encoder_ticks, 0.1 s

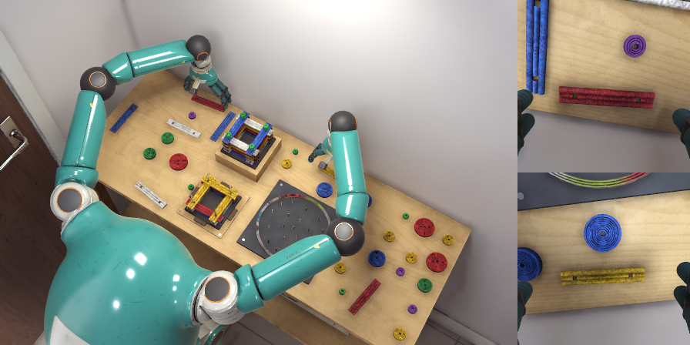R joints 121 66 -78 75 100 -95 -51, 616 -255 86, 0 0 -100, 5 100 0, 126, tips 0 -74 145, 12 73 147, -12 72 147. L joints 134 58 -104 68 -67 81 132, 646 223 65, 3 1 -100, -15 99 1, 126, tips 0 72 146, 12 -71 147, -12 -71 146. Torso joints 343. Base. Camera -192 -554 1612, 39 27 -88, 54 -84 -2
3430,2796,1161,2896,3190,967,1472,126,0,-74,145,12,73,147,-12,72,147,3571,2708,869,2818,1284,2975,3554,126,0,72,146,12,-71,147,-12,-71,146,343,0,0,2048

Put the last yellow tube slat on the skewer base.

3422,2789,1143,2878,3186,995,1461,126,0,-75,145,12,72,147,-12,72,147,3574,2710,869,2819,1284,2977,3554,125,0,71,146,12,-70,147,-12,-71,146,341,0,0,2048
